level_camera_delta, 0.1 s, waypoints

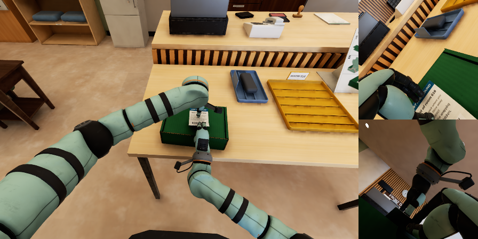R 73 475 371, 6 34 94, 13 -93 33, 0, tips 13 33 103, 14 41 105, 5 38 53. L 79 477 440, 0 100 0, -26 0 -96, 28, tips 13 -19 104, 17 -60 105, 3 -60 105. Base. Head 3 43. Camera 1359, -1 77 64, 100 1 0

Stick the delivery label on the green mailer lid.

R500500500499500500501t502508497i501497498m500500500 L500515499500502500501t500499500i500501500m500500500 B500501500 E497500
